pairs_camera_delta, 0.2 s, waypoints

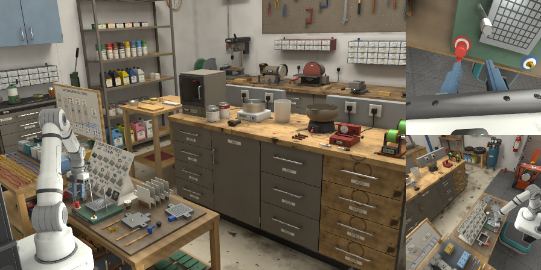R -654 314 1940, -2 99 17, 92 9 -38, 38. Base. Camera 954, -5 -96 -29

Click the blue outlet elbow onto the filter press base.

position x=+47 y=+2 z=-28 rotation rx=+1.1 ry=+0.8 rz=+0.5 | base forward=+0 left=+0 turn_left=+0.0
